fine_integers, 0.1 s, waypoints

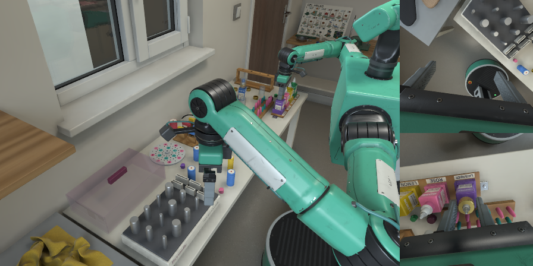R 369 -376 104, 0 1 -100, 12 99 1, 36. L 420 555 314, 1 2 -100, 35 -94 -1, 110. Base. Camera 255 1016 783, 31 -77 -56, -93 -38 0
36941,-37593,10440,-1845,-31340,-121,3585,41991,55493,31450,-30795,-5493,-207,11000,0,0,0

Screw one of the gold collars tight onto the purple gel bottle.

36990,-37656,10392,5514,-30954,-129,3585,41971,55450,31483,-30862,-5505,-230,11000,-11,29,-4
